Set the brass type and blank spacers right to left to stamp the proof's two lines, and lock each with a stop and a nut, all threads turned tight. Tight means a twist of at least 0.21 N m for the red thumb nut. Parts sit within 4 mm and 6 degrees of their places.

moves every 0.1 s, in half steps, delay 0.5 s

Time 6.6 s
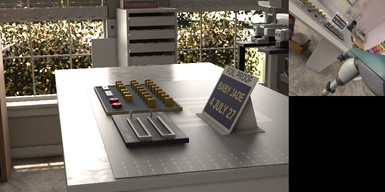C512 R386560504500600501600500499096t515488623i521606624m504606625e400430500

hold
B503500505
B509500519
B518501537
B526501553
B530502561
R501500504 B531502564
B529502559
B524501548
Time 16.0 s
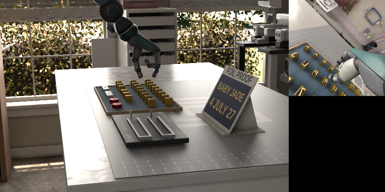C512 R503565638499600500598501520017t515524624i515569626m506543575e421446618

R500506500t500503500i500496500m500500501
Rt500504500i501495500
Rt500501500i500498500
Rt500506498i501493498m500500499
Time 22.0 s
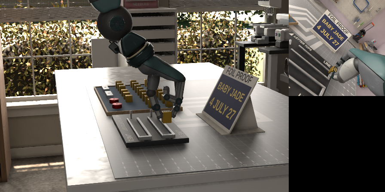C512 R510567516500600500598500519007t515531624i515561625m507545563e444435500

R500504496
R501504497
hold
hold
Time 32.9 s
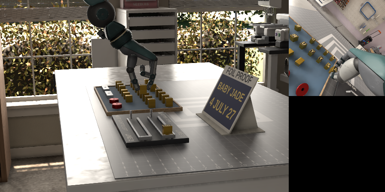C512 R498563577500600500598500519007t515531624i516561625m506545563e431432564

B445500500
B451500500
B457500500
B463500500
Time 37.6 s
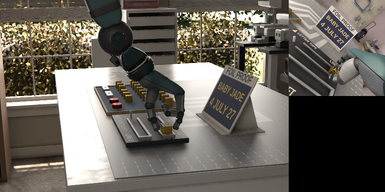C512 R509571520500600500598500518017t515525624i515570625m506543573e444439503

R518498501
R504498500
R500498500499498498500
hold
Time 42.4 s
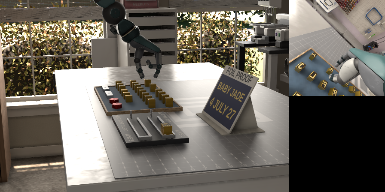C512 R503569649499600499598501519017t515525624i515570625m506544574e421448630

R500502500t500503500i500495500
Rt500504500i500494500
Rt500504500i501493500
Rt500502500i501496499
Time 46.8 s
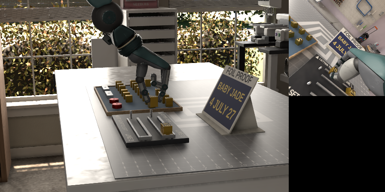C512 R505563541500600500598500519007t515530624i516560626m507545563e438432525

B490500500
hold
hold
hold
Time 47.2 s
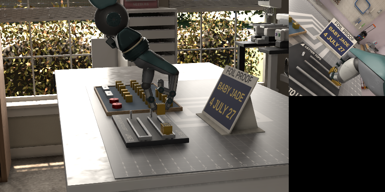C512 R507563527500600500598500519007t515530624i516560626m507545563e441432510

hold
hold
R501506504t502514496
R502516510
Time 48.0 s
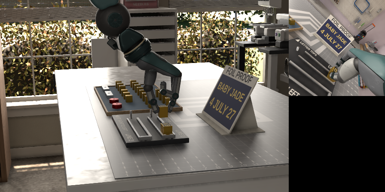C512 R508563524500600500598500519007t515530624i516560626m507545563e442432507

R499510498500500500500
R500506496
R500504496
R501502497
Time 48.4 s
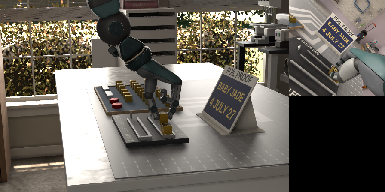C512 R508571525500600501598500519007t516530624i516560626m507545563e443439508

hold
R500500500
hold
hold
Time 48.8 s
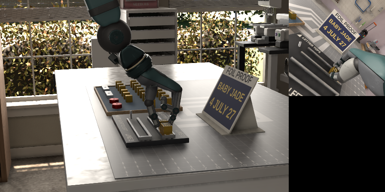C512 R508573525500600500598500519007t516530624i516560626m507545563e443441508

Rt501510497i501490497
Rt500504499i500497499
R500500500t500499500i500501500
Rt500497500i500503500
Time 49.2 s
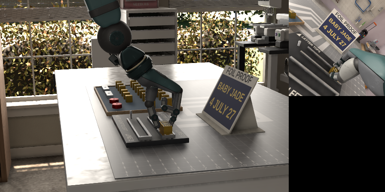C512 R509573525500600500598500519007t516530624i516560626m507545563e443441508

Rt500495500i500505500
Rt500493500i500509499m500499505
Rt500496500i500507500m500499504
Rt500499500i500504500m500499507
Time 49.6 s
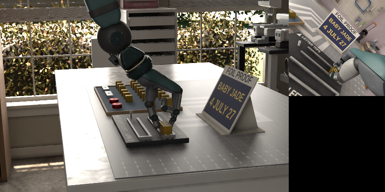C512 R509573525500600500598500519010t515529624i515561626m507545563e443441508

Rt500501500m500499507
R500498500m500500506
R500496500m500500503
R498488501m499500502
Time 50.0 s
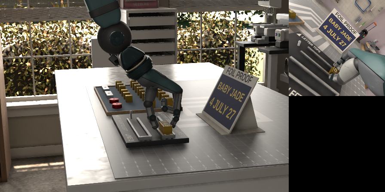C512 R509573525500600500598500519019t515523624i515570625m507544567e443441508

R500478500
R504464500
R513456499
R526466500
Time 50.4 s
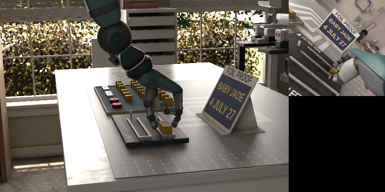C512 R509573525500600500598500519018t515524624i515570626m507543573e443441508

R532482500500500500500
R524494501
R509498501
hold
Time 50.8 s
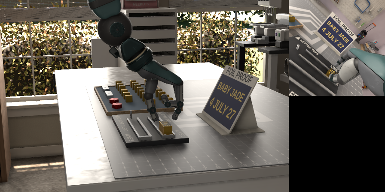C512 R510566525500600500598500519018t515524624i516570626m506543574e442435508

hold
hold
B506500500
B516500500
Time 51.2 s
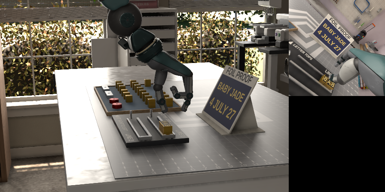C512 R515564525500600500598500519018t515524624i516570626m506543574e442435507

B528500500
B539500500
B548500500
B556500500
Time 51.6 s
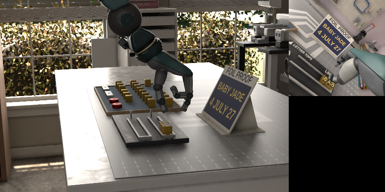C512 R514563526500600501598500519018t515524624i516570626m506543574e442435508

B561500500
B565500500
B567500500
B567500500
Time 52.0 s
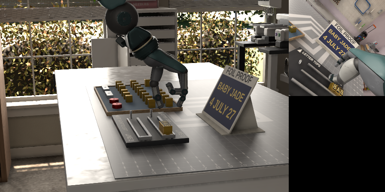C512 R511563544500600500598500519018t515524624i516570626m506543574e439435523

B563500500
B558500500
B552500500
B544500500
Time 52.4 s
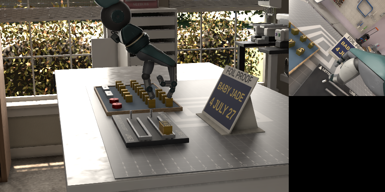C512 R506563568500600500598500519018t515524624i516570626m506543574e434435550

B534500500
B523500500
B511500500
hold
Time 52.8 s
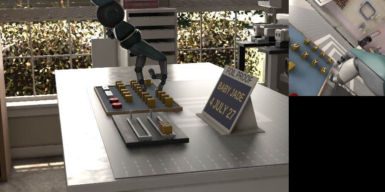C512 R501563593500600500598500519018t515524624i516570626m506543574e429435575

hold
hold
hold
hold
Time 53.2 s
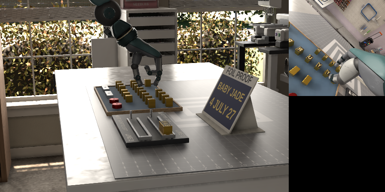C512 R499563604500600500598500519018t515524624i516570626m506543574e427435586

hold
hold
hold
hold
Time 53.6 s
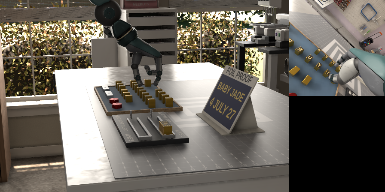C512 R499563603500600500598500519018t515524624i516570626m506543574e427435586

R500516500
R502532499
R502544499
R501544502500498500500
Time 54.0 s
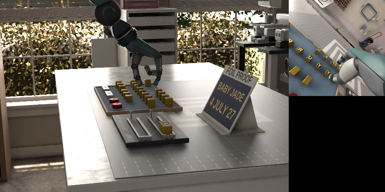C512 R499563603500600500598500519018t515524624i516570626m506543574e427435586

R498534501t500504499i500495499m500500499
R500520500t500504500i500495500m500501500
R500510500500500500500
R499506498t500502500i500496500m500500501
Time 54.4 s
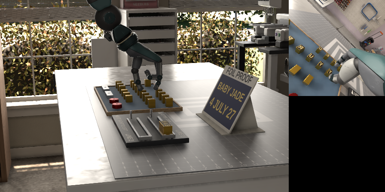C512 R500569603500600500598500519018t515524624i516570626m506543574e428440586

R500502500t500503500i500495500
Rt500503500i500495500
Rt500503500i500495500
Rt500501500i500498499
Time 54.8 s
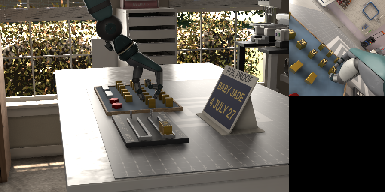C512 R500575603500600500598500519012t515527624i516565626m506544574e429445586

Rt500506499i501494498m500500498
Rt501511497i502489496m500500497
R500498500t501513496i502488496
R500488500t501513496i502487496m500500497
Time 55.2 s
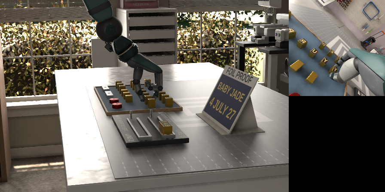C512 R500575603500600500598500519008t516529624i516562626m506543574e429446586

R498474501m500500497
R493456499m500500497
R486446497m500500497
R473458496
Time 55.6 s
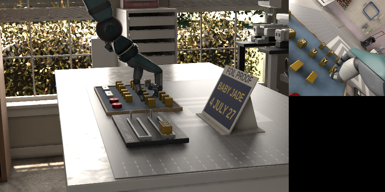C512 R500575603500600500598500519007t516530624i516560625m506543572e429446586

R461476494m500500497
R473490496
Rm500500497
hold
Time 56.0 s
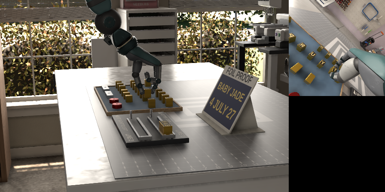C512 R498567603500600500598500519007t516531624i516560625m506544569e428437586

R500500500m500501498
hold
B494500500
B483500500
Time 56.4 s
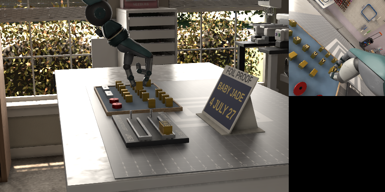C512 R493563602500600500598500519007t516531624i516560625m506544565e427432586

B471500500
B460500500
B451500500
B443500500
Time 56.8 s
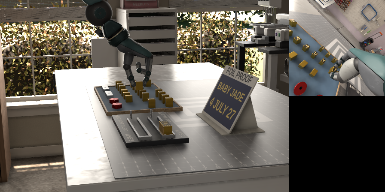C512 R493563601500600499598500519007t516531624i516560625m506545564e427432585

B438500500
B435500500
B434500500
B435500500
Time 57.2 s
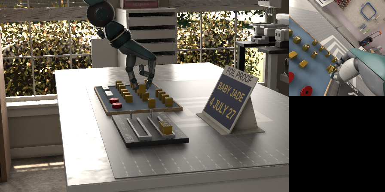C512 R496563586500600500598500519007t516531624i516560625m506545564e430432569

B440500499
B446500499
B454500500
B464500500
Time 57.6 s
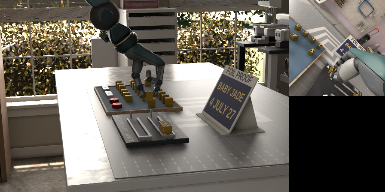C512 R501563559500600500598500519007t516531624i516560625m506545564e435432542

B476500500
B487500500
hold
hold
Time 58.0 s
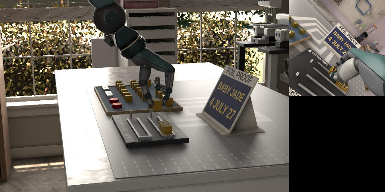C512 R506563533500600500598500519007t516531624i516560625m506545564e439432519

hold
Rt502512497i501488496m500500499
hold
hold
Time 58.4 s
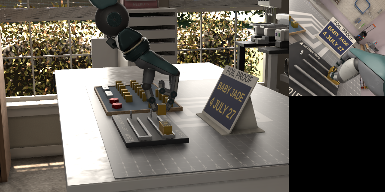C512 R507563529500600500598500519007t516531624i516560625m506545564e441432512

hold
R502508499
R503516497500502500500
R503528497
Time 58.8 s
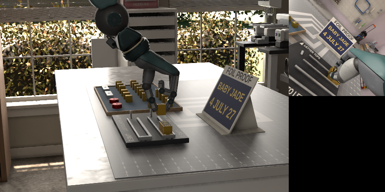C512 R507563529500600500598500519007t516530624i516560625m506545563e441432512

R502538499502502499500
R500534500
R498522501
R501510497
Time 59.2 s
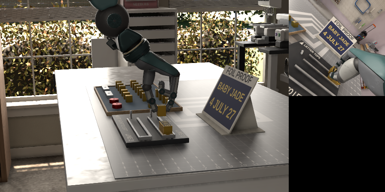C512 R508566528500600500598500519007t516530624i516560625m506545563e441434512

R500506496
R500504496
R501504497500500500500
hold
